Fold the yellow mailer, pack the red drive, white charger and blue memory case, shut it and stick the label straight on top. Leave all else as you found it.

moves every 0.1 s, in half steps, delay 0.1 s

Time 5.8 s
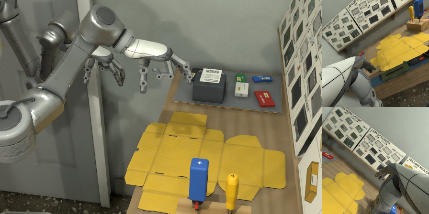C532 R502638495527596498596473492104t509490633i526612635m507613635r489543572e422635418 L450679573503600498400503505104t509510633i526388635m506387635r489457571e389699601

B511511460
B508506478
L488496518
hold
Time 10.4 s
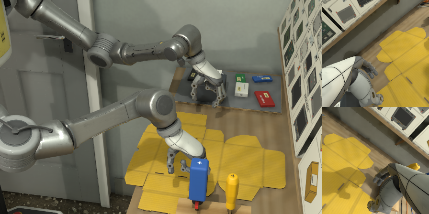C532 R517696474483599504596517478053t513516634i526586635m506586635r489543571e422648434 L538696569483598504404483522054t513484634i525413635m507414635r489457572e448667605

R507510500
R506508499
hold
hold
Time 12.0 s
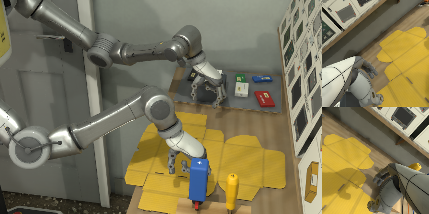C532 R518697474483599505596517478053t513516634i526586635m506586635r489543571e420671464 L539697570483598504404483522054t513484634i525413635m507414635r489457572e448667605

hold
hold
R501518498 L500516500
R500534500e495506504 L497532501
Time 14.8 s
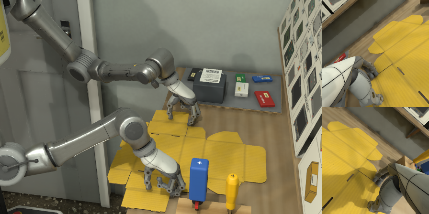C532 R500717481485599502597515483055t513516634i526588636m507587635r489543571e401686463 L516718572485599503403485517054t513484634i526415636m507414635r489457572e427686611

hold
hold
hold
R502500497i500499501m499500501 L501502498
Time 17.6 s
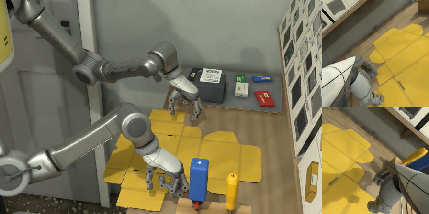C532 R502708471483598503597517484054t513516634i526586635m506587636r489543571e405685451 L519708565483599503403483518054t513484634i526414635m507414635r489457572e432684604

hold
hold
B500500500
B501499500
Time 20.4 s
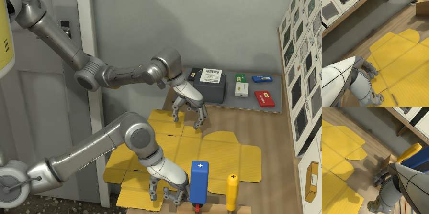C532 R505708461483598502597518484053t513516634i526586635m507585635r489543571e407685440 L522709554483598503403483518054t513484634i526414635m507414635r489457572e435684592

hold
hold
R498500496500500500500m499502500 L497498498
hold
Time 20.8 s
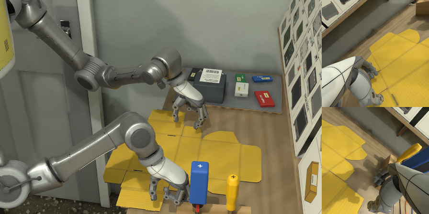C532 R505708461483598502597518484054t513516634i526586635m507586636r489543571e407685440 L522709554483599503403483518054t513484634i526414635m507414635r489457572e435684592

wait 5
Rm500500499
hold
R499502502501498498500t501504500i500496500m500496500 L491502496499500497500
R498502511501492498500t501505500i500495500m500493500 L477502494498500492500
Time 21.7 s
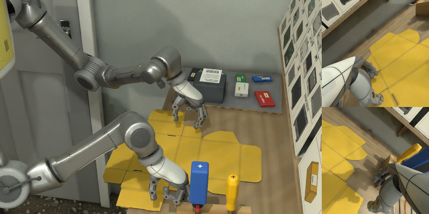C532 R505708461483598502597518484054t513516634i526586635m507587635r489543571e407685440 L522708554483598503403483518054t513484634i526414635m507414635r489457572e435684593

R495504525501482498500i500495500m500490500 L453504495498500484500
R494506542502472497500t501504500i500495500m500495500 L427504494497500476500
R494506552503466495500i500495500m500496500 L406504492496500471500
R494506556503462495500t500503500 L395504491494500467500
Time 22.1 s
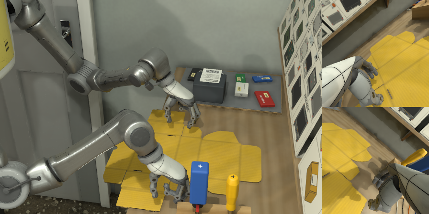C532 R505708466484599501599516496042t514521634i526581635m507578635r489543571e406685440 L514708554494600501402494518054t513484634i526414635m507414635r489457572e424690595

R495506557503460495500t500499500i500499500m500501500 L393506490494500467500
R495506557505460496500t500508499i500496499m500496499r500500499 L391508489494500467500
R496506555505460496500t500500501i500499500m500500501r501500500 L391508489494500467500
R496506555503460495500t500502500i500498500m500499500 L393510490494500467500
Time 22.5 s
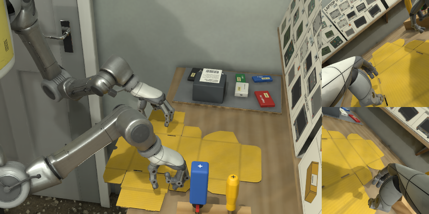C532 R504709478487599498596513524038t514523634i526577635m507577635r489543571e406685440 L494708552519598497403519517054t513484634i526414635m507414635r489457572e396700599

R495506557503460495500t500510498i499495499m500496499r500501498 L396510490494500467500e328494548
R495506557505460496500t500501500i500501500m500501500r500500501 L401510489495502468500
R498508557505460496500t500498500r500500501 L420510489496502473500
R498508557505460496500t499494501m500503501 L445510492498500482500
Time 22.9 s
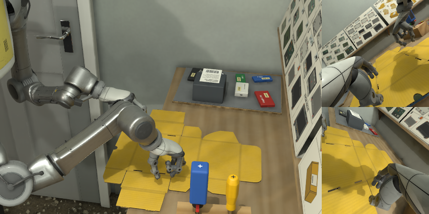C532 R503710490491600497586509550026t515531633i525573635m507574634r489544570e408684441 L473708551542591493411542516054t513484634i526414635m507414635r489457572e363701600

R498508557505460496500 L471510493497500491500
R499508555502460497500 L489510495
R499508555502460497500
R498508557505460496500
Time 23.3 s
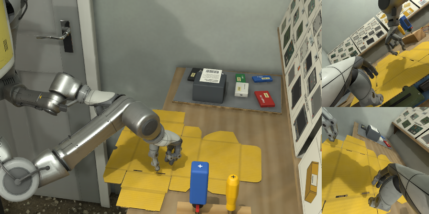C532 R502710502495600497568506573035t514525634i526576635m507577635r490543572e412682442 L466708550549586491415550515054t513484634i526414635m507414635r489457572e349699598

R496508555505460496500e548474540 L501506496
R497510554505462496500e554464531
R498520542504470498500e551466532
R501536527503480499500
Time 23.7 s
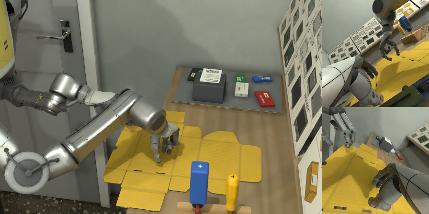C532 R502712515499600498545503589035t514525634i526576635m507577635r490543572e418678443 L466708550549586491415550515054t513484634i526414635m507414635r489457572e349699598

R502544511502488501500
R502540504e523492537
R500532500501498498500e523488527
R501526496e523486523
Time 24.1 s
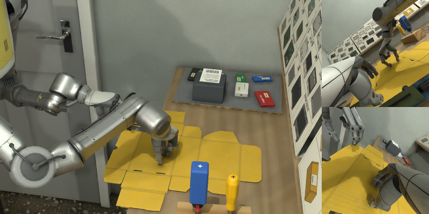C532 R502718519500600498535502594034t514525634i526575635m507576635r490543572e421676444 L466708550549586491415550515054t513484634i526414635m507414635r489457572e349699598

R500528493m500502501e523488527
Ri500503501
Rm500502501
Ri500504502m500503501
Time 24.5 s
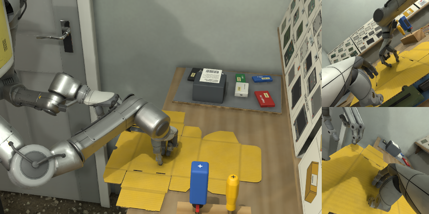C532 R502718519501600499535501594034t514524634i525575634m507575635r490543572e422674442 L465708550550586491415550515054t513484634i526414635m507414635r489457572e349699598

hold
Rt500501501i501505502
Rm500503501
Ri501506502 L504508493
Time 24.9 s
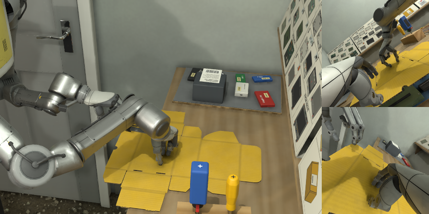C532 R502718519501600499535500594035t514524634i525574635m507576635r490543572e422674442 L466708550550586491415550515054t513484634i526414635m507414635r489457572e349699598

Ri501506501
Ri501507501
hold
L504506498
Ri501507501 L504510498
Ri501508502m501501501 L503522495501500498500e498490557
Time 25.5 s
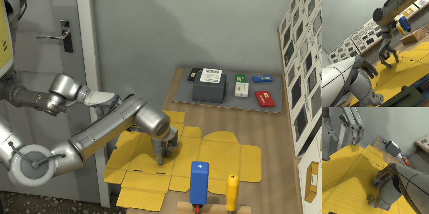C532 R502718519501600499535501594035t514525634i526575635m507578635r490543572e422674442 L466708550550586491415550515054t513484634i526414635m507414635r489457572e349699598

L503540492502500494500e492488558
Rt500499500 L506564487500500490500e480488540
Ri501509501 L511570483498500489500e484490528
Rm500501500 L527536482499500497500e524498540
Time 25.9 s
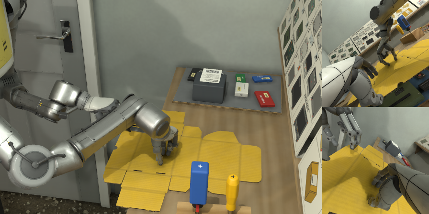C532 R502718519501600499535501594034t514525635i526575635m507577636r490543572e422674442 L466714549553584491417554515054t513484634i526414635m507414635r489457572e348699599

Ri500510501 L543492486501500506500e563506553
Rt500499500 L547460488502500508500e574506555
Rm500500501 L542446488e568504549
Ri501510502m500500501 L548444486t501492500
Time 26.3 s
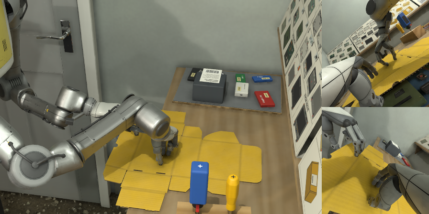C532 R502718519501600499535501594035t514526634i525576635m507578635r490543572e422674442 L472715546553584491417554515061t512491634i526414635m507414635r489457572e357700601

Rt500498500m500500501 L557452483t502488501
L567468483t502486501
Rm500499500 L572484483t502486500
Ri502511501 L576504484t502486500
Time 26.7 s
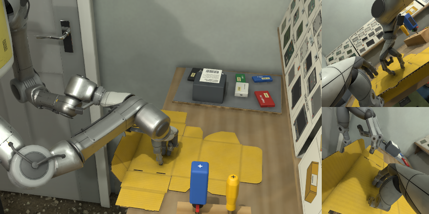C532 R502718519501600500535500594035t514525634i525576635m507578635r490543572e422674442 L482704544552585491417553515061t512491634i526414635m507414635r489457572e372702600

L576520484t502488499e557492526
L566532484t502489499
R498528496t500499500i501506501 L553536490
Rt500504499i500499500m500497499r500500498 L532528492
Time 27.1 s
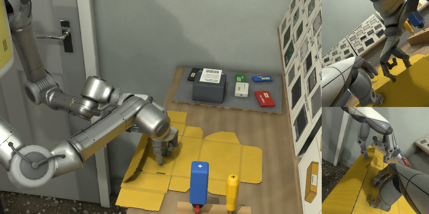C532 R502718519501600500535500594035t514525634i525576635m507578635r490543572e422674442 L496706542552585492416553516054t513484634i526414635m507414635r489457572e385702597

Rt501510498i500495499m500495498r500500497 L515522496
Rt501515497i500492499m500493498r500500497 L488506499
Rt501516497i500492499r500500497 L463490504499500497500e444500537
R497526493498500503500t500511498r500500497 L442484507e425500539
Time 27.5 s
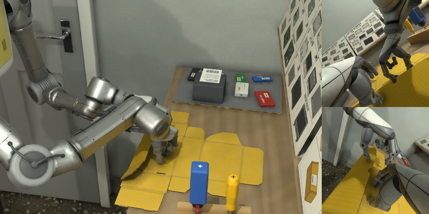C532 R502718520501600500535500594028t515530633i524576634m507572633r490543569e422674442 L497706542551586492416551516051t513482634i526414635m507414635r489457572e386702597

Rt498488503i501504502m500506502r500500503 L429488512t500497500e420494550
Rm500507502 L432500519500500500500t500500501
Ri502505503 L445502528501500506500t500502501
Rt498488502i502504502m500503501 L466488540503500514500t499506500
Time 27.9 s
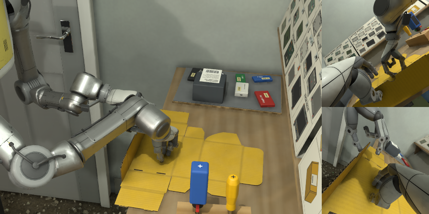C532 R502718520501600500535499594024t516534632i525575634m507574634r490543570e422674442 L484703545552585491416553515046t514477634i526414635m507414635r489457572e373702599

Rt498489502i502504502 L484472545504500519500t499507500
Rt498490501 L496472534504500519500
Rt498490501i502505501 L499482519503500514500
Rt498490501 L501494506
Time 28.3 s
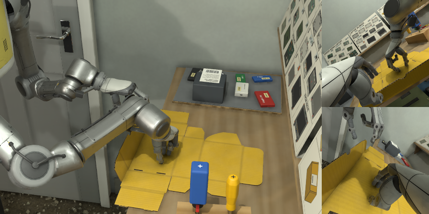C532 R502718520501600500535500594031t515528634i525574635m507576635r490543571e422674442 L478698554543590492411544516053t513483634i526414635m507414635r489457572e375701607

Rt498490501i502507501
hold
Ri502507502 L504506498502500501500
Ri502507502
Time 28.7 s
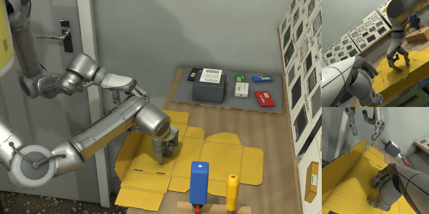C532 R502718520501600500535500594034t515526634i525575635m507577635r490543571e422674442 L478697555540591493410541516054t513484634i526414635m507414635r489457572e377701607

Rt498491502 Lt500502500i500498500m500498500
R496520492498502503500 L507506500498500503500t499505500i500495500m500495500
R496510492498506503500i502508501 L513506506497500505500t499508500i500493500m500492500
R492494494499514502500 L521504519493502507500m500494500
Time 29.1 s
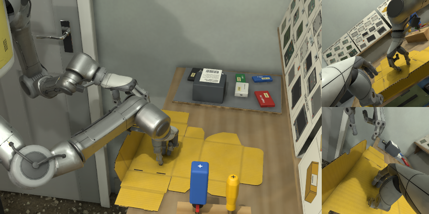C532 R502718519501600500536500593037t514523635i526576636m507577635r490543571e422674442 L478697556540591492410541516057t513486634i526412636m507412635r489457572e377701608

R485482497500522500500t500498500 L526500530489504512500
R469482503500530500500t501505499i500499500 L531494540485504514500
R454492507500536500500t501507499i499495499 L536494546482504517500
R447500507500540500500t501506499i498494499 L538494550480504518500
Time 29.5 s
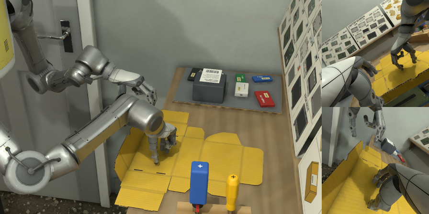C532 R499715519500600499549501587045t513518635i527582636m507577635r490543571e417678441 L483696561533593485408535516069t512492634i526407636m507406635r489457572e383698615

R448504509503540499500 L540492551480504518500
R458508508503534499500 L541494550482504517500e520442606
R469514506500524500500e491518545 L543496544483504518500e519442597
R483524500500512500500e511500529 L544502535482502519500
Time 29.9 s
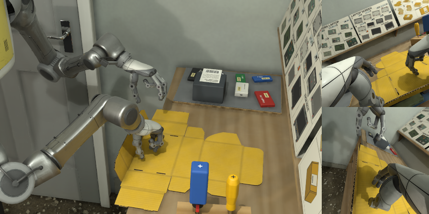C532 R489714522501600500570499571037t514524634i525577635m507577635r490543571e405687443 L491694572520593471404525514069t512492634i526407635m507406635r489457572e391691629

R495530497e522492525 L549506521484500520500
R502528494e525494531 L553512507485498522500
R502518497 L555514497485498522500
R501514496499500497500t500501500 L557516490485498522500
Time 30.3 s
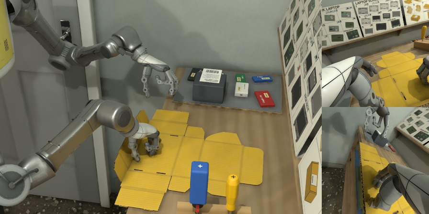C532 R486718522501600500574499567036t514524634i525576635m507577635r490543571e403688441 L500694577507591459402513513069t512492634i526407635m507406635r489457572e401684636

R498514496498500492500 L557518490487496523500
R497514498496500485500t500502500 L557518490487496523500
R495514497495500479500 L557518490487496523500
R495516497495500475500 L556518489488496521500
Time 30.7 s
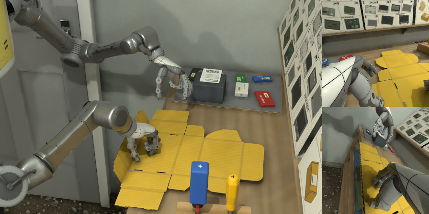C532 R486718522507600498574496567036t514523634i525576635m507576635r490543571e401689441 L511696576493586450401498510069t512492634i526407635m507406635r489457572e414681634

R495516497495500472500t500503499 L553524490487496520500
R495518497494500469500 L543534490488498518500
R495518497493500471500i501501500 L533544491490498515500
R496518495495500472500 L521550490492498509500
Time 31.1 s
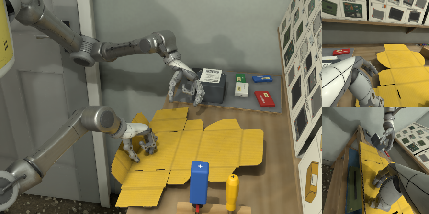C532 R486719523526596494572484568036t514524634i526576635m507577635r490543571e393692441 L521700574482579441402484509069t512492634i526407635m507406635r489457572e424678630

R498518496495500475500t500503500i500502501 L513548492494498506500
R499518497495500482500i500502501 L507536493498498503500
R502518497495500489500 L503524488498498503500
L499520470493498507500
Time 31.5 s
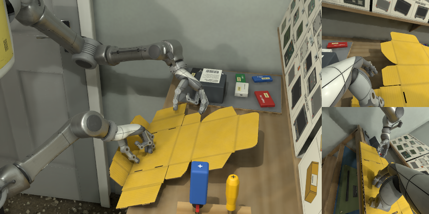C532 R485719523543590491568474568035t514525634i526576635m507577635r490543571e385696443 L524708573479575437402480509069t512492634i526407635m507406635r489457572e426679626

R504516493 L494518452489498509500
L490516443489498509500
Ri501503501 L490514440492500509500
L490512440496500507500
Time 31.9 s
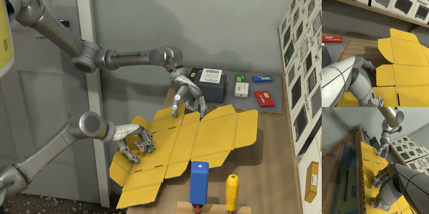C532 R485719523545589490567473569035t514525634i525576635m507577635r490543571e384696443 L523711565476569432403475509069t512492634i526407635m507406635r489457572e426681622

L489510437498500506500
L489510437
Ri500504501 L488512439500500500500
R508514496502500501500i500507501 L494514455497500483500
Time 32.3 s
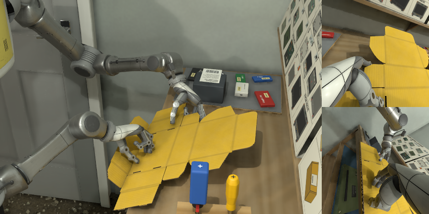C532 R485719523545589490568474569035t514524634i526573635m507577635r490543571e384696443 L521712554474566430404472510069t512492634i526407635m507406635r489456569e427683616

R509514494502500504500 L499516473492500468500
R510514492503502509500t501505500i501507501 L501516484491498463500
R512514493503502514500t501506500 L502516487492498466500r500500504
R512514493504500515500t501507500 L501518488492498468500t500499500
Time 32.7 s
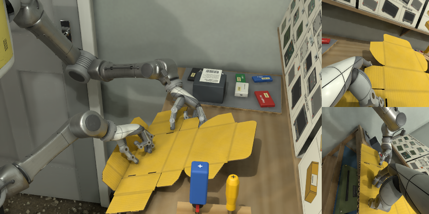C532 R484719523542590491569475568039t514522634i526578636m507577635r490543571e386695443 L521712550485568428401490511070t511493634i526406635m507406635r489456569e421687613

R513514492505498518500 L501520488493500471500r500500505
R513516492507500522500t501508499i500497499 L499522487493500471500t500497500
R514516493508500524500i499496499 L501524491495500472500t500494500i500502500m500502500r500500499
R516518494508500527500t501507499 L501526491494500474500t501488500i500505500m500505500r500500497
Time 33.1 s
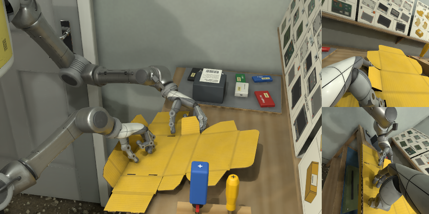C532 R485718522529595493572483568039t514524634i526580636m507577635r490543571e392693442 L522713549498566425401510511073t511495634i525406635m507406635r489457573e415691612

R516516494509498530500 L501530491494500477500t501482500i500508500m500507499
R516512494509500533500 L500532493495500479500t501483500i501507500r500500497
R519504493509498530500 L499528494497500483500t500493500i501503500m500501500r500500497
R534494496505488518500t501507500 L496522495t499503500i501499500m500497501r500500497
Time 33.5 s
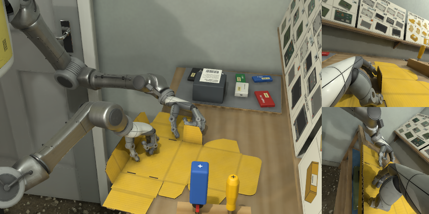C532 R486718522508600497574496567036t514525634i525577635m507577635r490543571e401689442 L522716548508562422404525510052t514480634i524411635m507413634r489456570e411693612

R550490498503478507500t500501500 Lt498508501i501498500r500500497
R554502498501478503500t499496500 L499520494t498511501i501498500m500497500r500500497
R546520497499482502500t499494500 Li500497500m500498500r500499498
R527530499 L499520494502500497500t498512501i500497500m500498500
